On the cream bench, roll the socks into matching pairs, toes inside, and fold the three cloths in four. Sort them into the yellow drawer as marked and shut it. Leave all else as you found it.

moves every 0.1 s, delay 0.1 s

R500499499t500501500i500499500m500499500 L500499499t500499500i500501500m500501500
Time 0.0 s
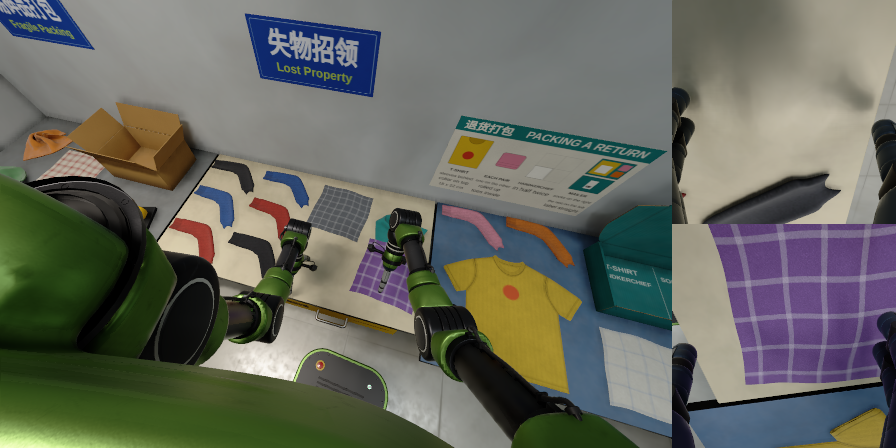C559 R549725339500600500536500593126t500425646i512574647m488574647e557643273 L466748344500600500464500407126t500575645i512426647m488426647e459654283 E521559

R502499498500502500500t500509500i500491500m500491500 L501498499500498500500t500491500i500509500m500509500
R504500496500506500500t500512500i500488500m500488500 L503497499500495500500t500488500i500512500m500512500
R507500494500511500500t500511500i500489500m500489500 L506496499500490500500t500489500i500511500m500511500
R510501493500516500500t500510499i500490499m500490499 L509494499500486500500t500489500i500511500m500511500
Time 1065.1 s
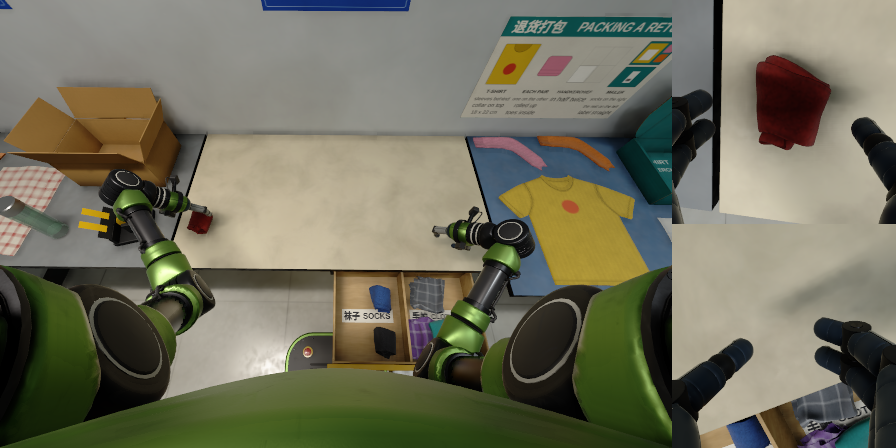C562 R593695340500595531592512462044t500469645i512530647m488530646e559655247 L381693364491596528599510498101t500560646i512441647m488441647e422645281 E500562

L501499499
L502499499
hold
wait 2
L500502499499500500500t500497500i500504500m500504500
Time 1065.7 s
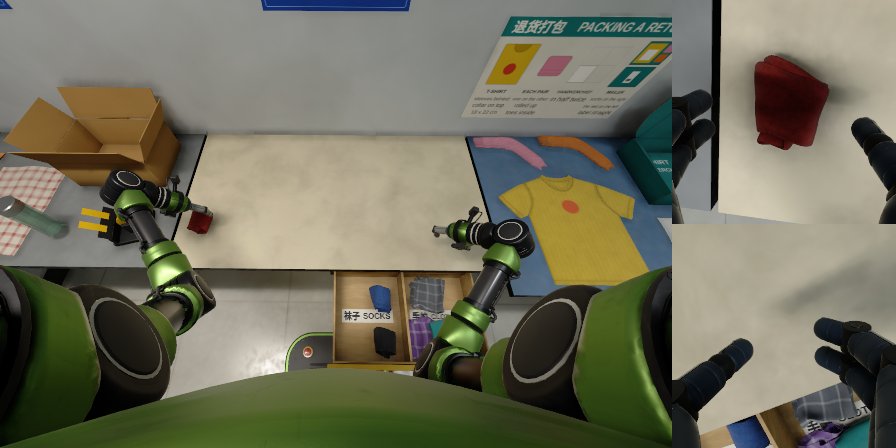C562 R593695340500595531592512462044t500469645i512530647m488530646e559655247 L382693364491596528599510498101t500560646i512441647m488441647e422645281 E500562

L500505500498500499500t500496500
L500510501496500498500t500501500i500501500m500501500
L500513502495500498500t500492501i500506501m500507501
L500515502494500498500t500498500i500501500m500501500
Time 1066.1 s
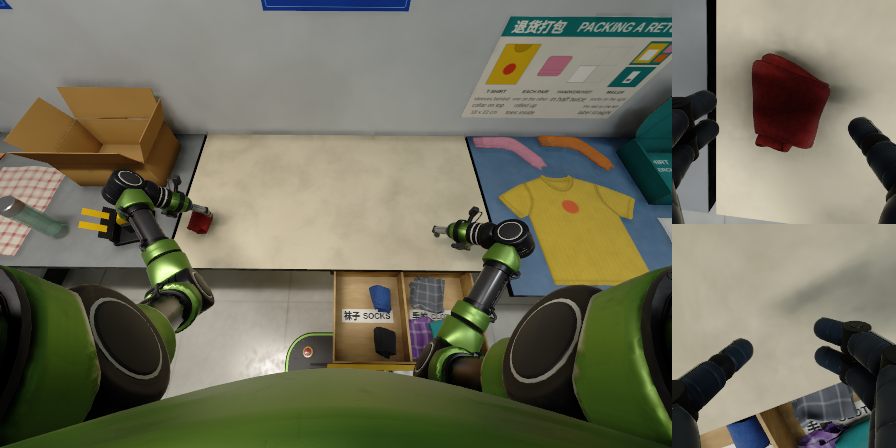C562 R593695340500595531592512462044t500469645i512530647m488530646e559655247 L382696365492597524600509498097t500558646i512444647m488444647e421644282 E500562

L500515502494501498500t500492500i500506500m500507500
L501516501494501497500t500502499i500499500m500499500
L501515500495501497500m500498500
L501516500495500497500
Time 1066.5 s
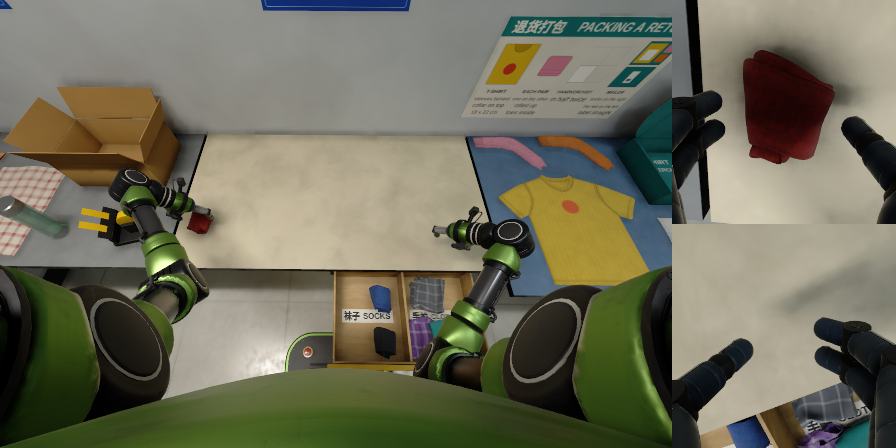C562 R593695340500595531592512462044t500469645i512530647m488530646e559655247 L382702365495598517600505497088t500553646i512447647m488448647e419641286 E500562

L500515500495500498500
L500516500495501498500
L500515499495501498500
L501513499496501498500
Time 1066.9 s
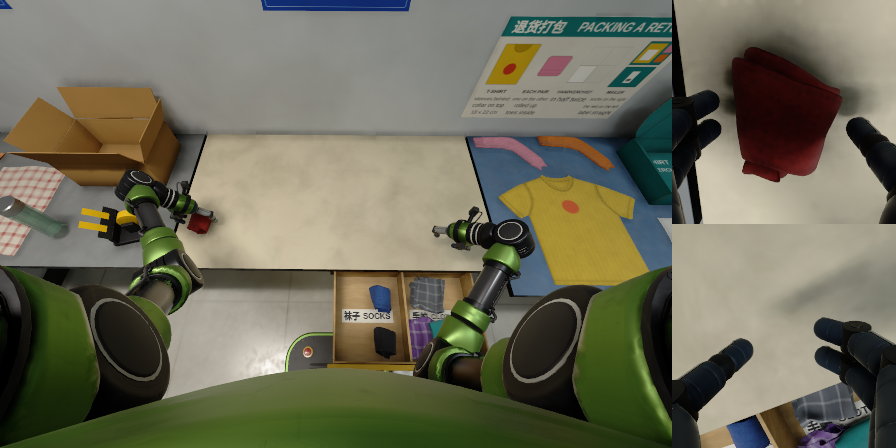C562 R593695340500595531592512462044t500469645i512530647m488530646e559655247 L382708365498599511600502496093t500556646i512446647m488446647e416638291 E500562

L501509499497500499500
L501504499498500499500
L500501499
hold
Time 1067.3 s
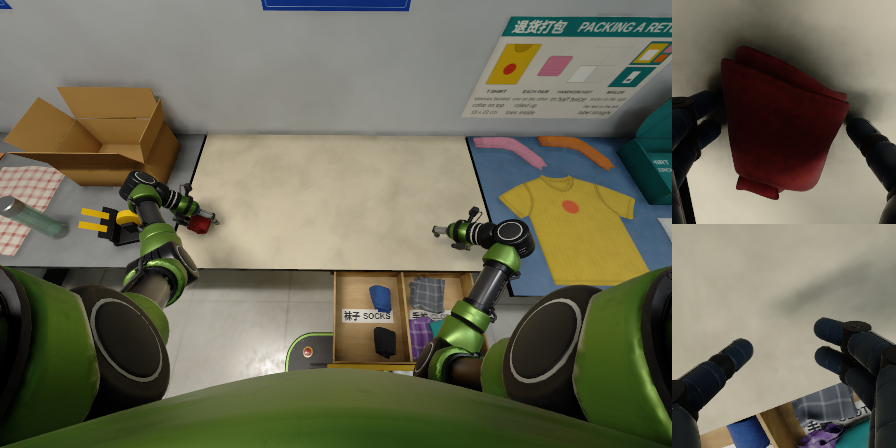C562 R593695340500595531592512462044t500469645i512530647m488530646e559655247 L382711365500600507600500495093t500556646i512446647m488446647e414635294 E500562

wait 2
Lt500496500i500503500m500503500
Lt500488500i500510500m500511500
L501500499t500488500m500511500
Lt500488500i500510500m500511500
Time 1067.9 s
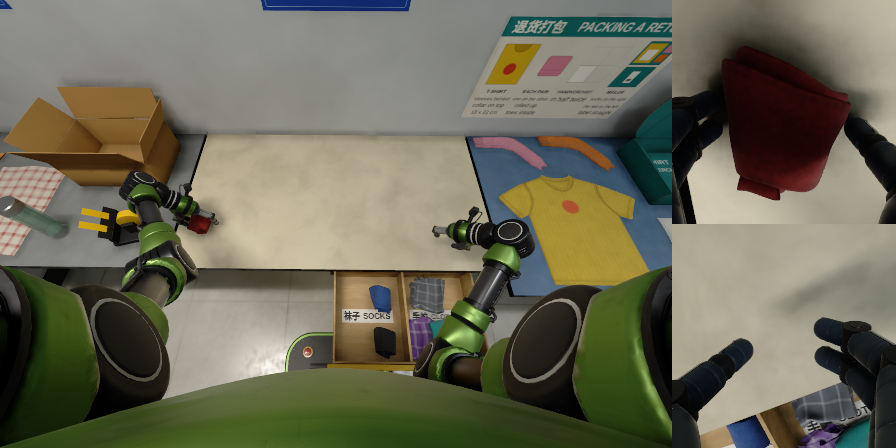C562 R593695340500595531592512462044t500469645i512530647m488530646e559655247 L382711365500600507600500495086t500552646i512449647m488449647e413635294 E500562

Lt500488500i500511500m500512500
Lt500488500i500511500m500512500
Lt500490500i500512500m500512500
Lt500495500i500505500m500505500
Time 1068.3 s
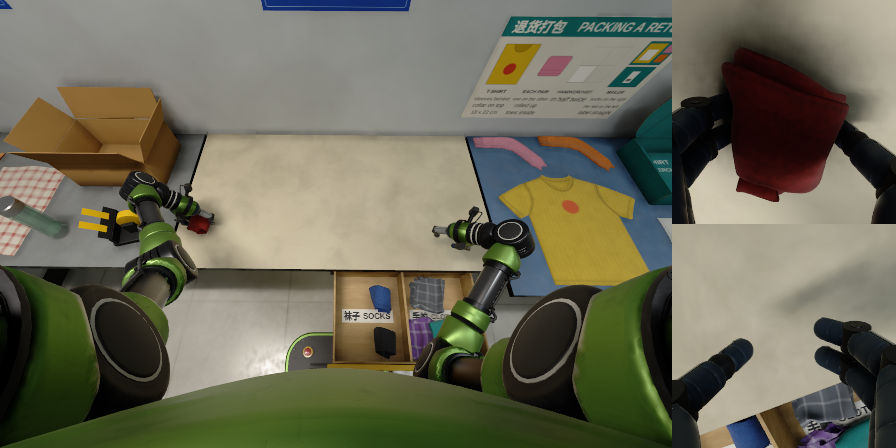C562 R593695340500595531592512462044t500469645i512530647m488530646e559655247 L382711365500600507600500495057t500537646i512462647m488463647e413635294 E500562

Lt500497500i500506500m500504500
Lt500496499i500503499m500503499
Lt500493499i500505499m500506499
Lt500490497i500507498m500508498
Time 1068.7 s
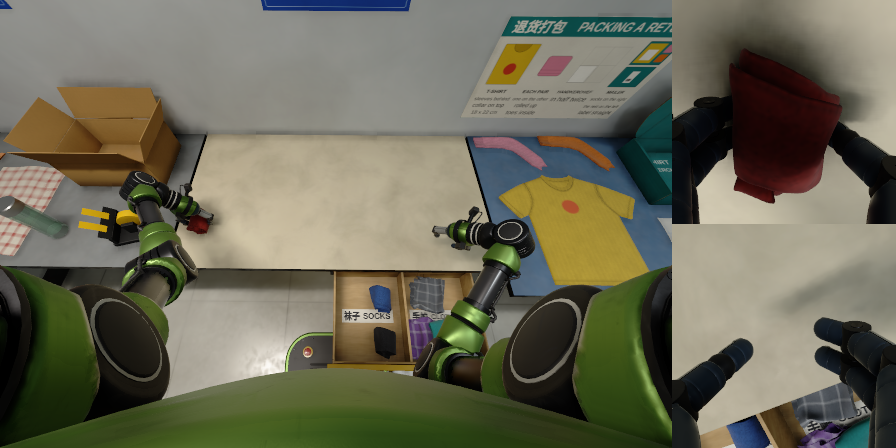C562 R593695340500595531592512462044t500469645i512530647m488530646e559655247 L382711365500600507600500495045t500531646i512469647m488469647e413635294 E500562

Lt500493499i500505499m500506499
hold
Lt500499501
Lt500500501m500501501
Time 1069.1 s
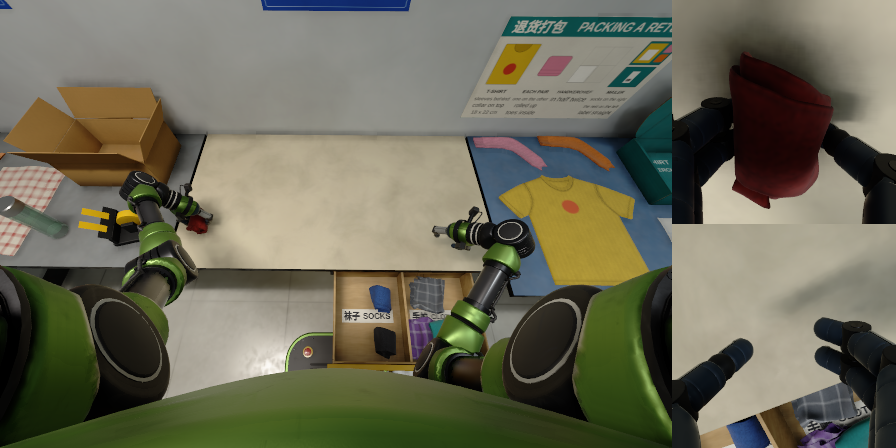C562 R593695340500595531592512462044t500469645i512530647m488530646e559655247 L382711365500600507600500495032t500524645i512474646m488475646e413635294 E500562

Lt500501501m500500501
Li500500501
hold
hold
Li500501500
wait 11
L501497499501500501500
L501495499
L501493498502500502500
L501491499502500501500
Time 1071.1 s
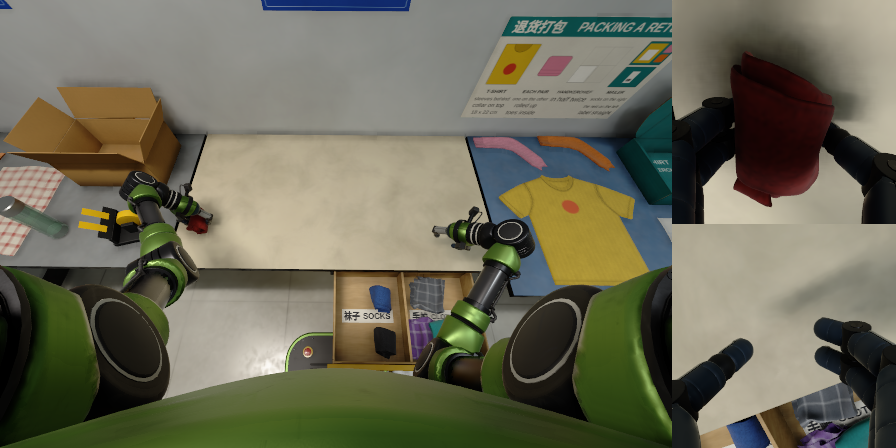C562 R593695340500595531592512462044t500469645i512530647m488530646e559655247 L382711365500600508600501495033t500524645i512474647m488475647e414636293 E500562

L502489498503500501500
L503487498504500501500
L504486497505500501500
L505484497505500501500
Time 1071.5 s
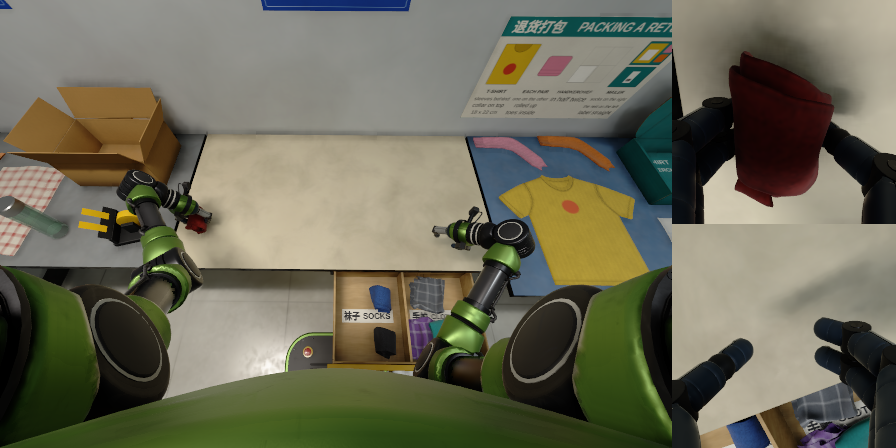C562 R593695340500595531592512462044t500469645i512530647m488530646e559655247 L382708365498599511600502495033t500524645i512474647m488475647e416638291 E500562

L507484496505500501500
L508483496505500501500
L509483495505500500500
L511482495505500500500
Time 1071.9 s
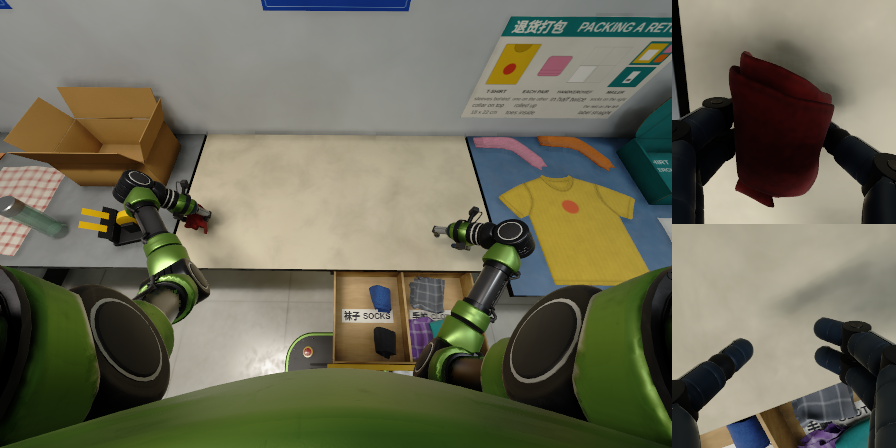C562 R593695340500595531592512462044t500469645i512530647m488530646e559655247 L384702364497598517600504496033t500524645i512474647m488475647e419642286 E500562

L511484495505500501500
L511486495505500501500
L509488495
L507490496503500500500
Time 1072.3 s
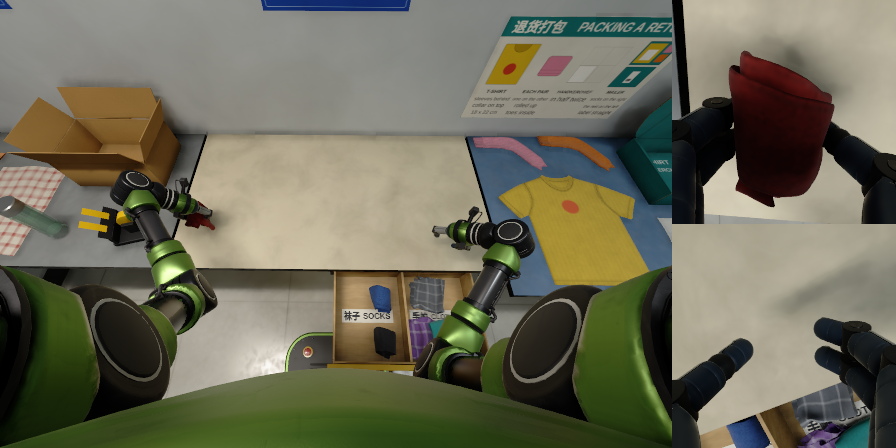C562 R593695340500595531592512462044t500469645i512530647m488530646e559655247 L388697363496597523600505496033t500524645i512474647m488475647e423645281 E500562

L505494497
hold
hold
hold
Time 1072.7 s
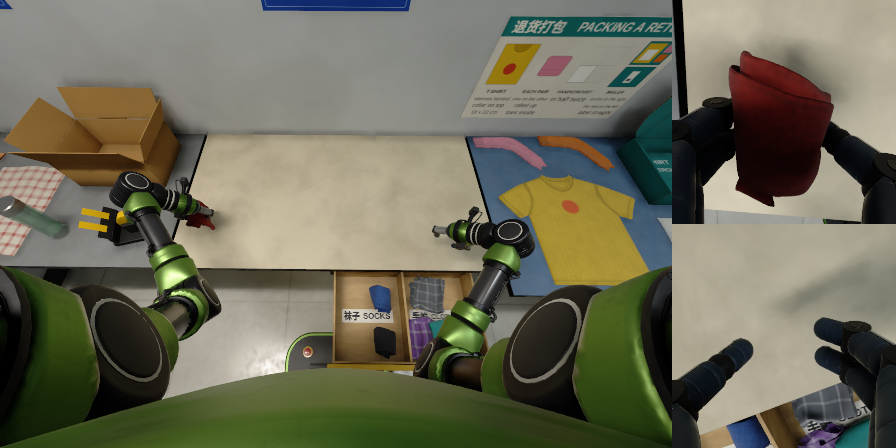C562 R593695340500595531592512462044t500469645i512530647m488530646e559655247 L390694362496597525600505496033t500524645i512474647m488475647e425647279 E500562

hold
hold
L507498496
L514497493
L525495489501500500500
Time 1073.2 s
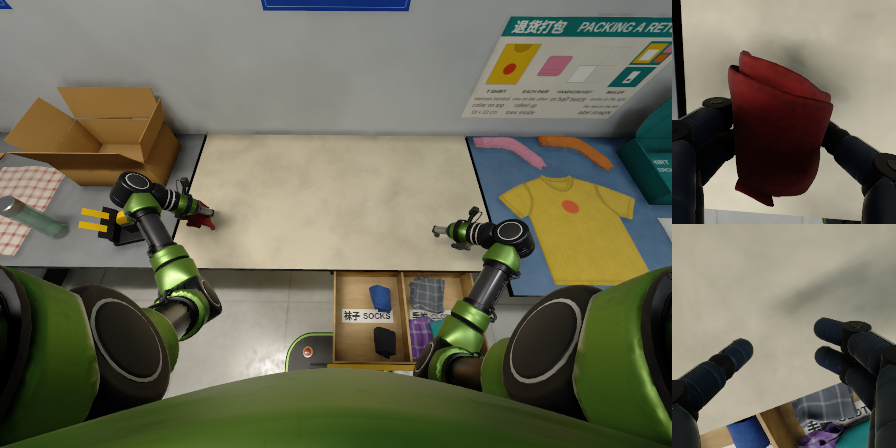C562 R593695340500595531592512462044t500469645i512530647m488530646e559655247 L391694362496597525600505496033t500524645i512474647m488475647e425647278 E500562

L533494486
L538493484502499500500
L539493483
L538493483502499500500
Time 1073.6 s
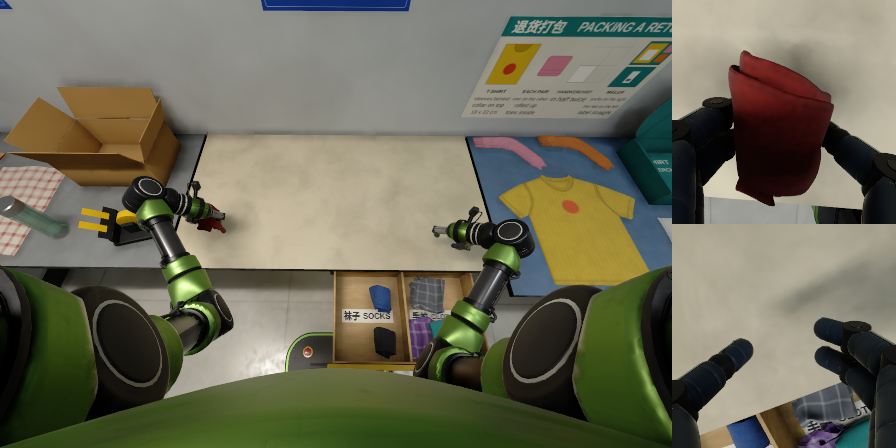C562 R593695340500595531592512462044t500469645i512530647m488530646e559655247 L402692357496596527600506497033t500524645i512474647m488475647e432651272 E500562

L538494483
L538495482
L538496480
L537498479
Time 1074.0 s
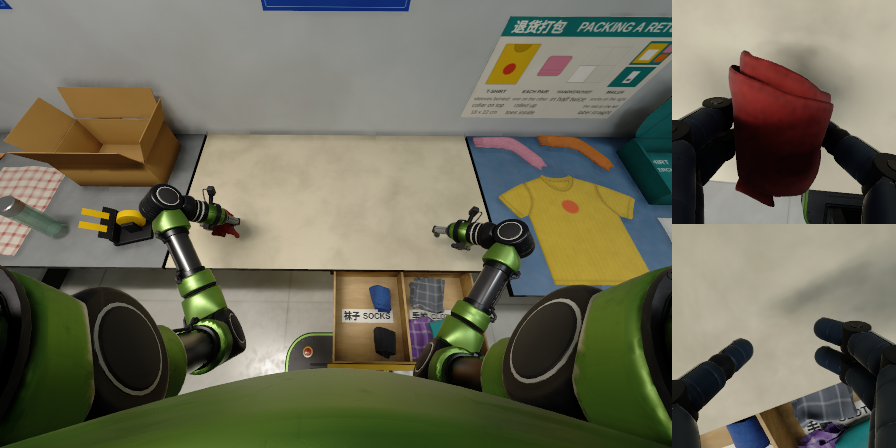C562 R593695340500595531592512462044t500469645i512530647m488530646e559655247 L415690351495596528600506498033t500524645i512474647m488475647e439654263 E500562

L536499478500499499500
L535500477499499499500
L536500476
L535500477499500499500
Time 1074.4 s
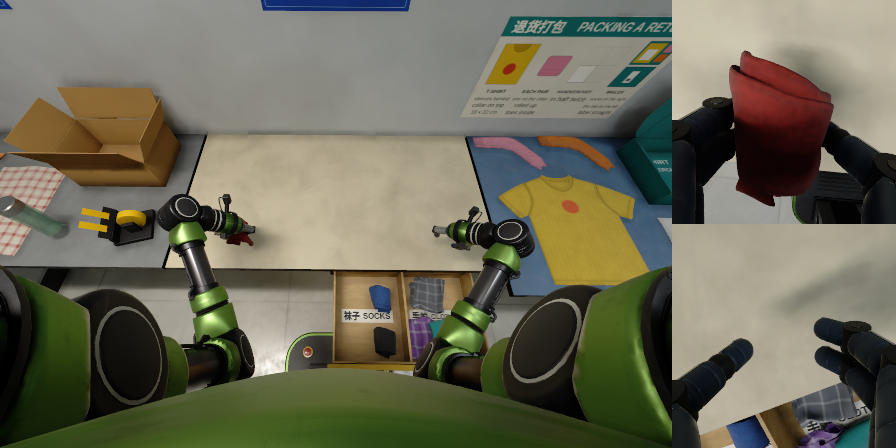C562 R593695340500595531592512462044t500469645i512530647m488530646e559655247 L428690344495596528600505498033t500524645i512474647m488475647e445655253 E500562

L535500477499500499500
L535500477
L536500477499500499500
L536500476499500499500
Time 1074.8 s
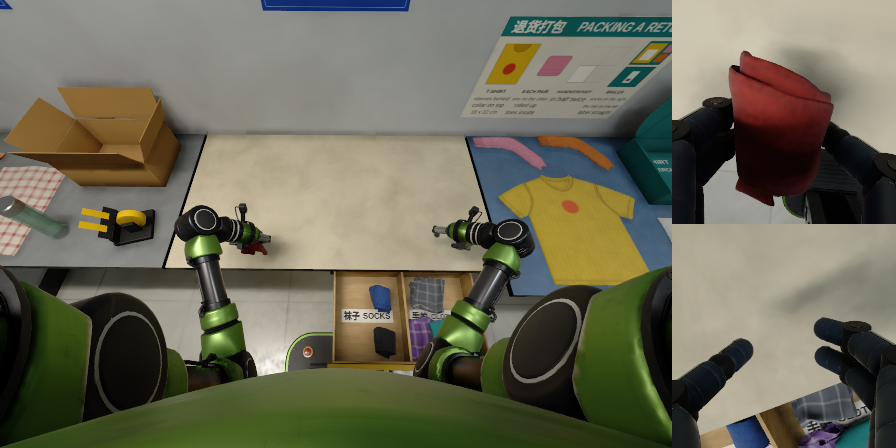C562 R593695340500595531592512462044t500469645i512530647m488530646e559655247 L441690336496596526600505499033t500524645i512474647m488475647e449655242 E500562

L535500477499500499500
L535500477499500499500
L535500477499500498500
L535500476498500498500
